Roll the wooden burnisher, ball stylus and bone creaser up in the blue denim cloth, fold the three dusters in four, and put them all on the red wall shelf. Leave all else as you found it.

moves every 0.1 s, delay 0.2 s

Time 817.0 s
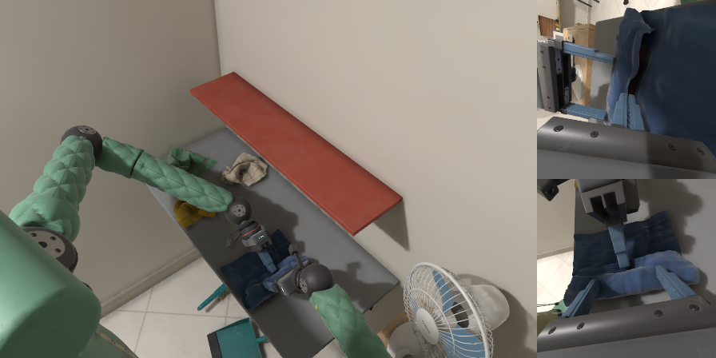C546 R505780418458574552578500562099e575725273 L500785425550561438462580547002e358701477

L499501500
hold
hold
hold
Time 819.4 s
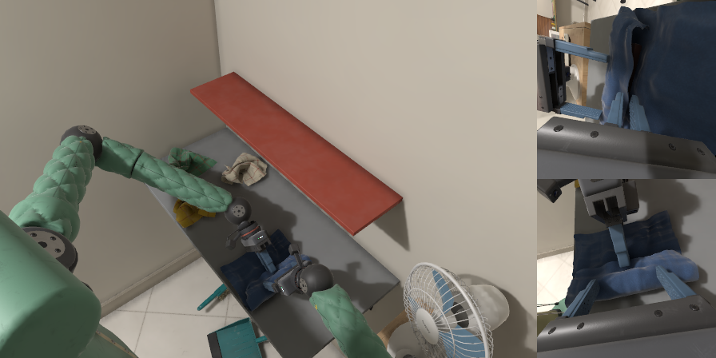C546 R505780418458574552578500562099e575725273 L499786426549562439461578548013e357701477

L494494507
L493494507501500501503
L493495507504500503500
L493495507507500505506
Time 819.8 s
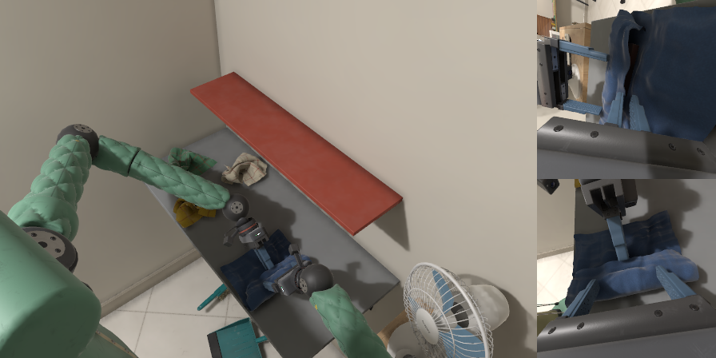C546 R505780418458574552578500562099e575725273 L497784428550562439461578549013e355700477

L493496507509500507500
L493497507511500509503
L493498506513500510500
L494497507513500510503e514490505
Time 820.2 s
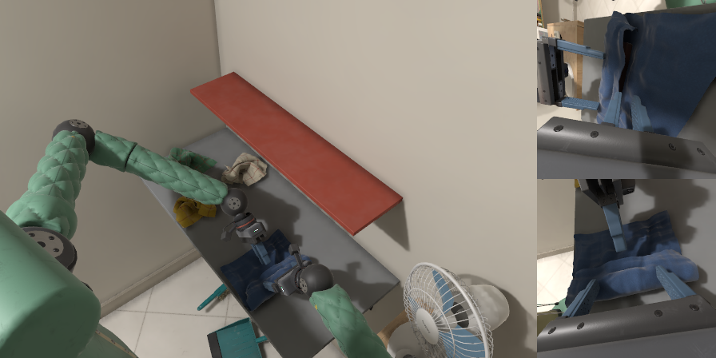C546 R505780418458574552578500562099e575725273 L494783432545570445456572555019e354696477

L493497507513500511500
L493497507513500511503
L493499507513500510500
L494499507513500510500
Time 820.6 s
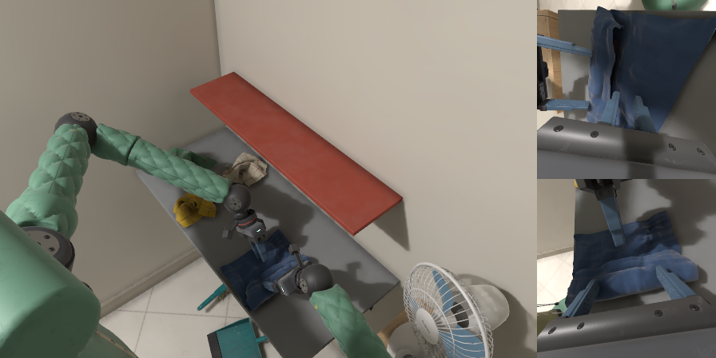C546 R505780418458574552578500562099e575725273 L491782435534585459447553566025e357690479

L494501506513500510500
L495503506513500510500
L494507505513500510500
L495508505513500510503
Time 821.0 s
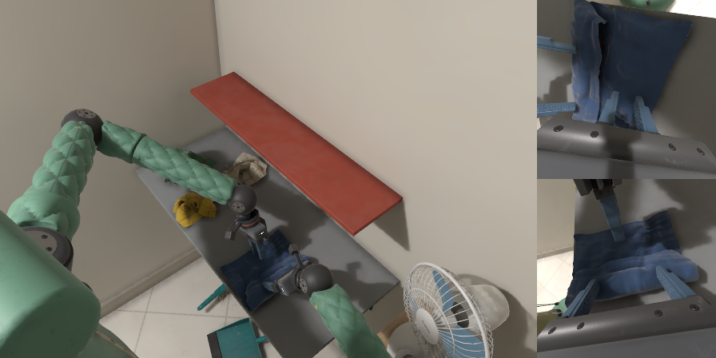C546 R505780418458574552578500562099e575725273 L489783439520595475440532574028e362689480

L495506505513500510500e527502503
L496505504511500508500
L497503502507500506500
L497501500504500504500
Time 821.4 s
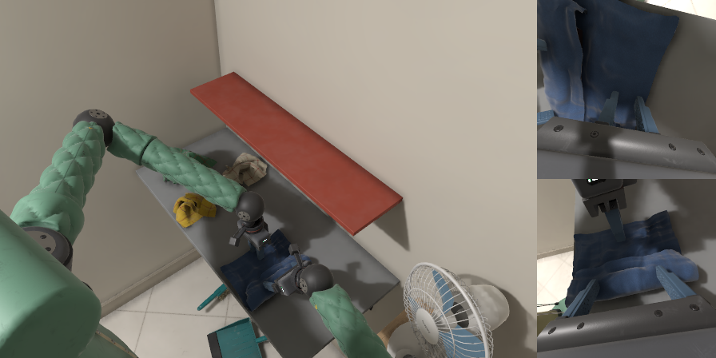C546 R505780418458574552578500562099e575725273 L486786441506600493437509577031e370690482

L499499499
hold
hold
L500500499
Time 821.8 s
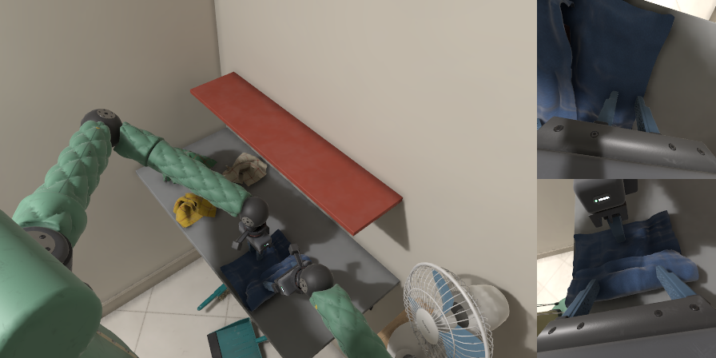C546 R505780418458574552578500562099e575725274 L486788442500600500437500578031e374690482

L500502499
L499503499
L499503499
L500503499
L500503499
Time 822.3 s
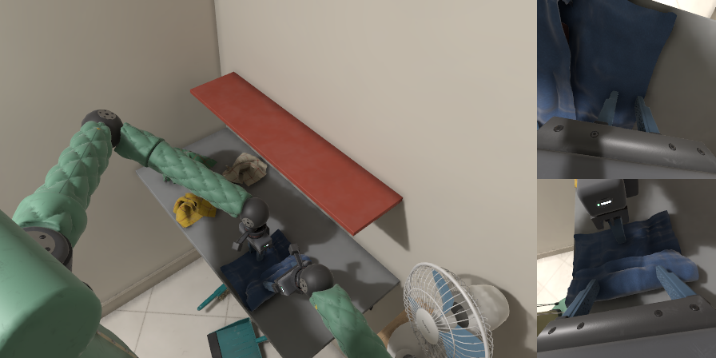C546 R505780418458574552578500562099e575725273 L486789442500600500437500578031e374691482

L500503499
L500503499501500500497
L499498499500500500500
hold
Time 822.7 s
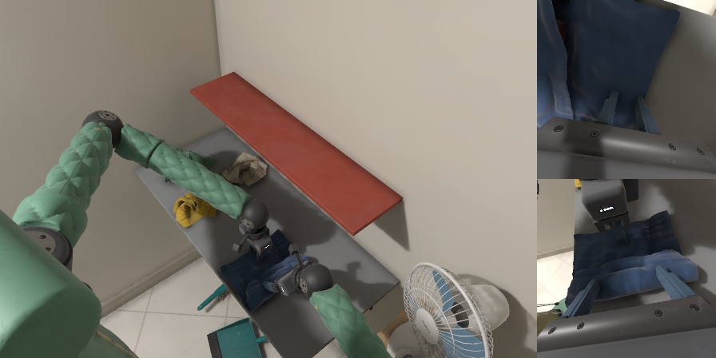C546 R505780418458574552578500562099e575725273 L486790442500600500437500578031e374691482

L500499499
hold
hold
hold
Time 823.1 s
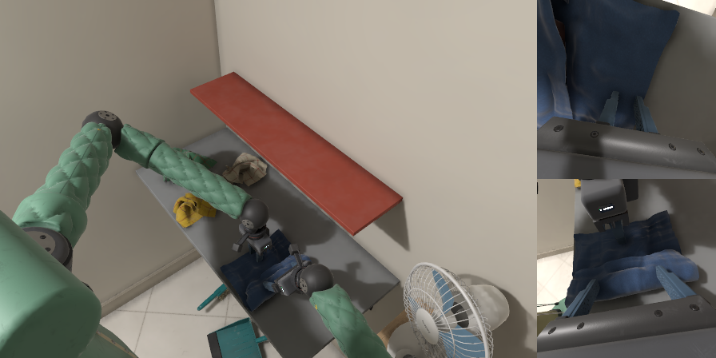C546 R505780418458574552578500562099e575725274 L486790442500600500437500578028e374692482

L500499498500500500503
hold
hold
L499500499501500500497
L499501499
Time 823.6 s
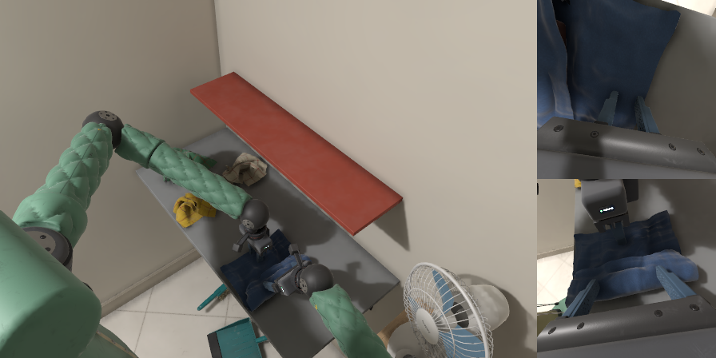C546 R505780418458574552578500562099e575725273 L486790442500600500437500578031e374692482

L500501499500500500494
hold
L500501498500500499497
L501501497
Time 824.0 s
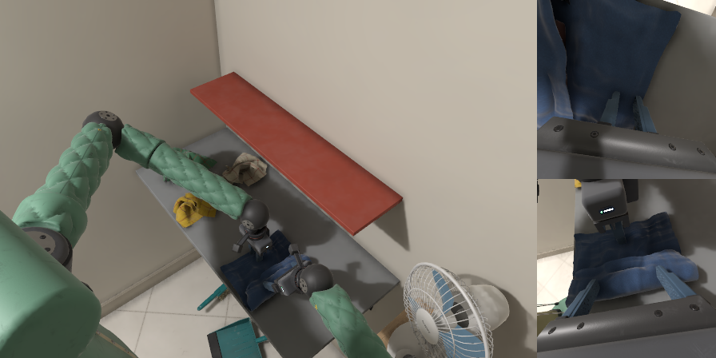C546 R505780418458574552578500562099e575725274 L486790442500600500437499578025e375692482

L501501497500500500495
L501501497
L501501497500500500497
hold
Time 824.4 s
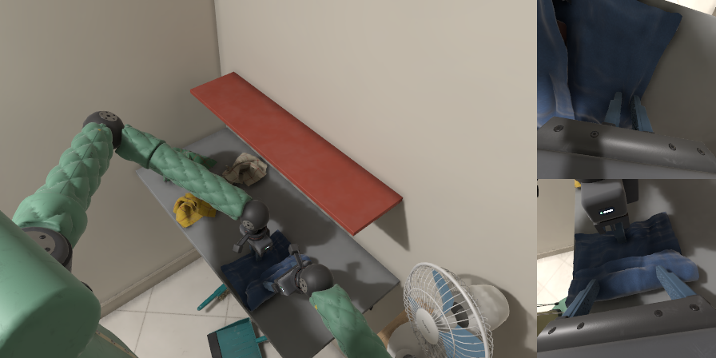C546 R505780418458574552578500562099e575725274 L486790442500600501437499578017e375692482

L500500497499500500496
L501501497
L501501497500500499497
L501501496
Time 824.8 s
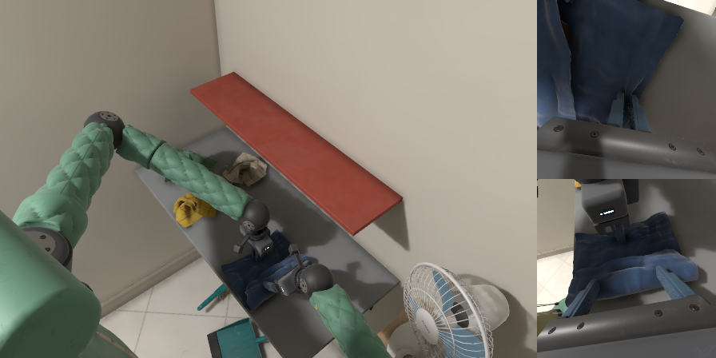C546 R505780418458574552578500562099e575725274 L486790441500600500437500578011e375692482

L501501496500500500497
hold
L501501497
hold
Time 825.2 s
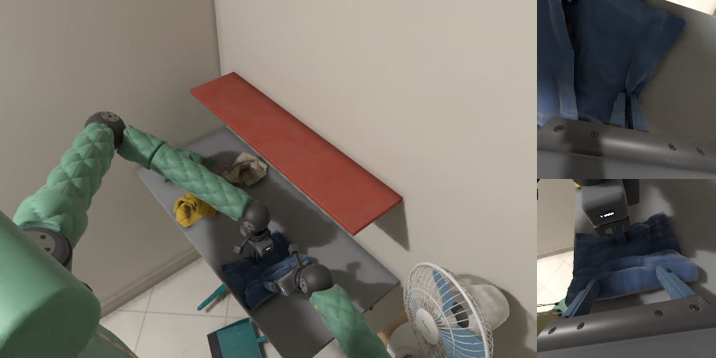C546 R505780418458574552578500562099e575725274 L487790441500600501437499578007e376692482

L500501497
L500501497
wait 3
R499498499
R498498500
R497499502 L500500497
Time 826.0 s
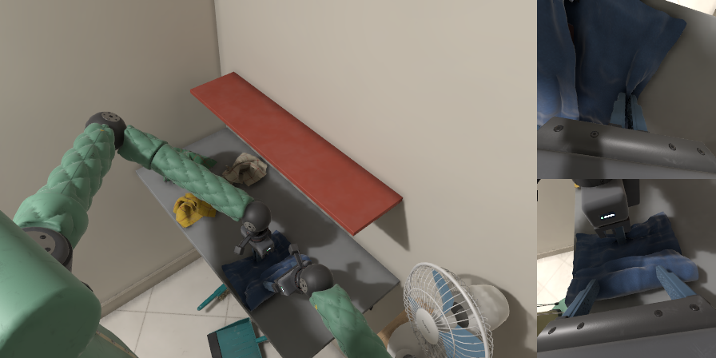C546 R505780418458574552578500562099e575725274 L487790441500600501437499578007e376692482

R496499504 L500499497
R495499505 L500499497499501500500
R494499506 L500498497
R494499506 L500497498499500499500
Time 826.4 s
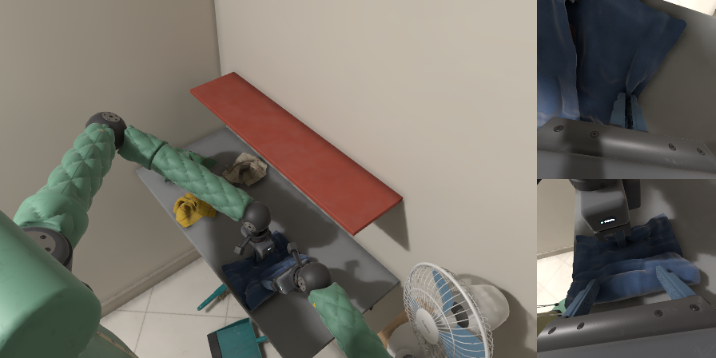C546 R503780420458574552578500563099e575726275 L487790440500600501437499578007e376692482

R494500506 L500496498498500498500
R495501505 L500495497497500498500
R495502504 L501494497497500498500
R496503503 L501493497496500497500
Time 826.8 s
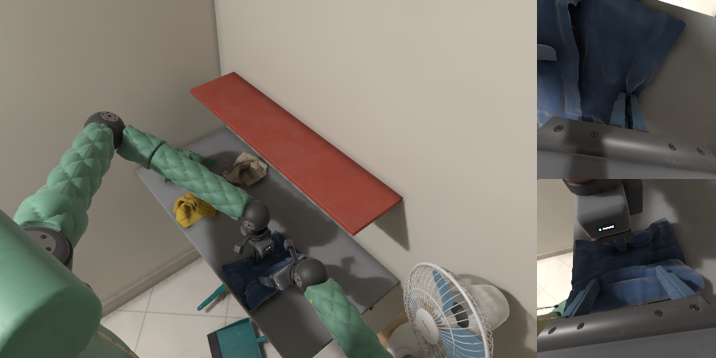C546 R501780423458574552578500563099e574727278 L487790440502600498438502578007e375692482

R496504503 L501492498496500496500
R497505503 L501492498495500496500
R498505502 L501492496495500496500
R498505500 L502491495494500496500
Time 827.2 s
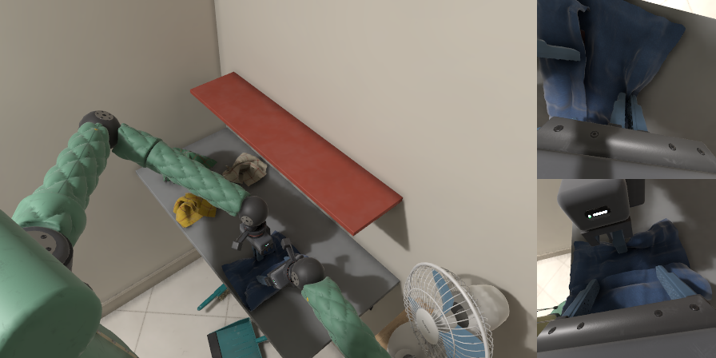C546 R499782425458574552578500563099e572728281 L488787439506600493438510578007e372691482

R499506499 L502490495493500495500
R499505499 L503489495493500494500
R499504499 L504489494493500494500
L504488493493500494500
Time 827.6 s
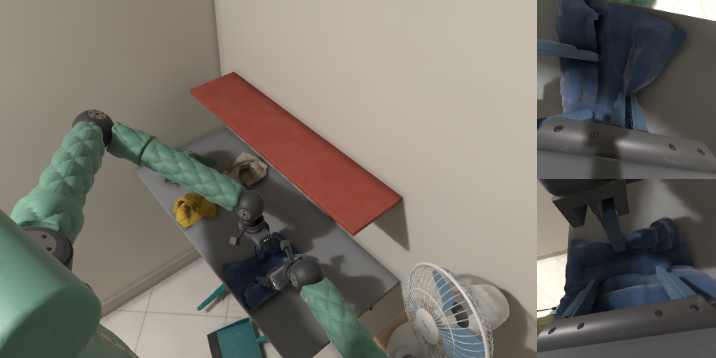C546 R499785426458574552578500562099e571730281 L489784438513598484439521576007e368691481

L504488493492500494500
L504489493492500494500
L505490492492500494500
L505490491492500494500
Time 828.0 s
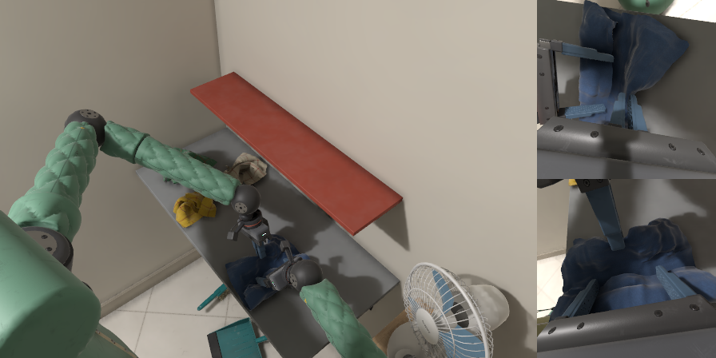C546 R499786426458574552578500562099e571730281 L491780436521594473441534573007e363690481

L506490491492500493500
L506491491493500494500
L505492491494500495500e503501500
L506493491495500496500
